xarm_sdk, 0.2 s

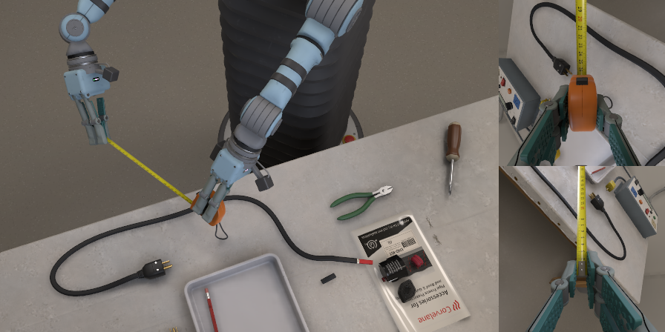R 529 -242 117, 59 48 -65, 79 -15 60, 11. L 579 55 124, 55 -23 -80, -79 15 -59, 29. Camera 976 365 1196, -42 -23 -88, -44 90 -2
right.set_servo_cartesian([529.1, -242.0, 117.3, 137.3, -27.7, 102.4])
right.set_gripper_position(81)
left.set_servo_cartesian([579.0, 54.7, 124.0, -143.4, -5.7, -105.1])
left.set_gripper_position(205)

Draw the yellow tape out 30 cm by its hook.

right.set_servo_cartesian([524.7, -269.6, 117.5, 137.9, -26.5, 101.9])
right.set_gripper_position(0)
left.set_servo_cartesian([578.7, 58.0, 124.2, -143.3, -5.3, -105.5])
left.set_gripper_position(128)
